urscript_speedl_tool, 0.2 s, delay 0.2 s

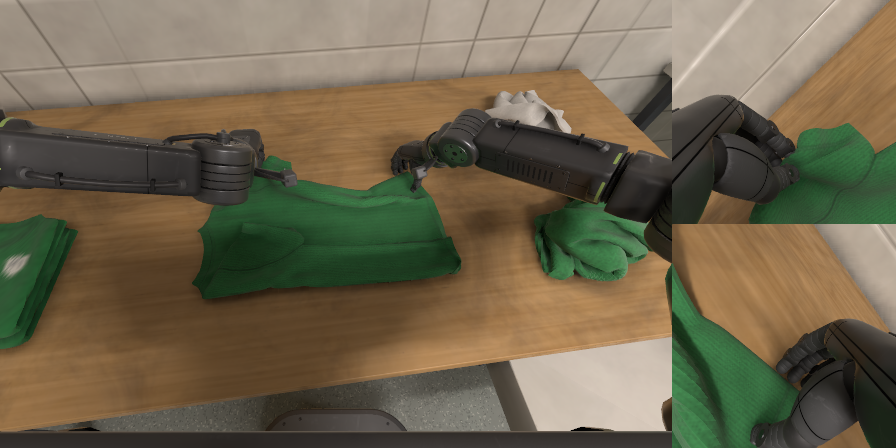R 151 522 482, 0 100 -1, -48 1 88, 46, tips 12 10 104, 18 69 105, 3 69 105, -10 70 102, -23 71 92. L -142 421 419, -5 95 30, 9 30 -95, 0, tips 12 -39 102, 19 -49 106, 4 -48 105, -10 -41 102, -24 -43 92. Base. Head 0 55. Camera 1334, 0 82 57, 100 0 0

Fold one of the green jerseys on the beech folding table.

speedl(in_tool([0.001, -0.008, 0.000, 0.00, 0.00, 0.00]), a=5) # right
rq_move(204) # right
set_thumb([0.007, 0.091, -0.025]) # right
set_index([0.000, -0.046, -0.010]) # right
set_middle([0.000, -0.029, -0.008]) # right
set_ring([0.000, 0.000, 0.000]) # right
set_little([0.000, -0.005, 0.000]) # right
speedl(in_tool([0.000, 0.000, 0.000, 0.00, 0.00, 0.00]), a=5) # left
rq_move(255) # left
set_thumb([0.000, 0.000, 0.000]) # left
set_index([0.000, 0.000, 0.000]) # left
set_middle([0.000, 0.000, 0.000]) # left
set_ring([0.000, 0.000, 0.000]) # left
set_little([0.000, 0.000, 0.000]) # left
set_base([0.000, 0.000, 0.00])
set_head([0.00, 0.00])
